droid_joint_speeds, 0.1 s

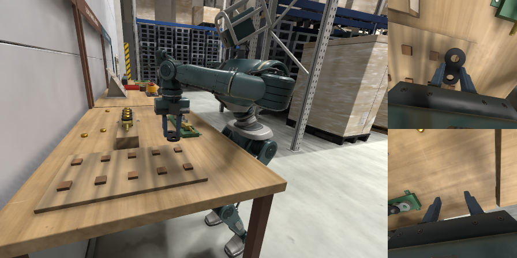R joints 130 96 -103 117 -81 115 34, 301 -451 164, 1 1 -100, -19 -98 -1, 55. L joints 90 44 -82 100 -89 97 -42, 471 196 86, 0 -1 -100, -99 13 0, 34. Torso joints 329. Base. Camera 674 741 307, -44 -83 -33, -89 46 4

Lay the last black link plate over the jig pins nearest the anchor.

[0.00, 0.00, 0.00, 0.00, 0.00, 0.00, 0.00, 0.50, 0.04, -0.30, 0.04, 0.39, 0.10, 0.05, 0.70, 1.00, -0.001, 0.000, 0.000, 0.00]
